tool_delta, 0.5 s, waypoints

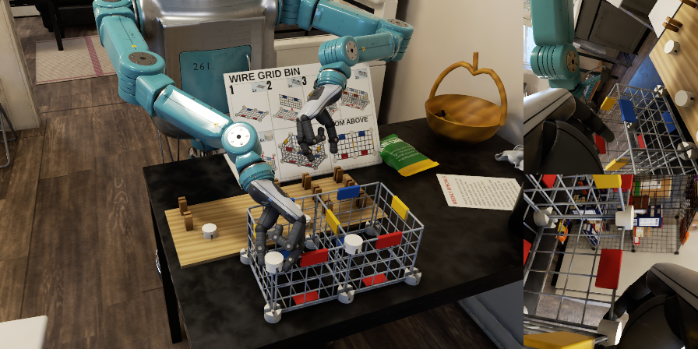R 26 547 573, -21 69 -69, 92 -8 -37, 15, tips 12 26 124, 15 67 125, 6 45 63. L 130 483 839, 25 86 -44, 78 9 62, 33, tips 15 -14 124, 15 -80 125, 7 -44 74. Camera 681, 0 54 84, 100 0 0

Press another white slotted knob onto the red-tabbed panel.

R497501497502502500486t506516496i503484496m500500500 L499500500500500500501t500500500i500500500m500500500
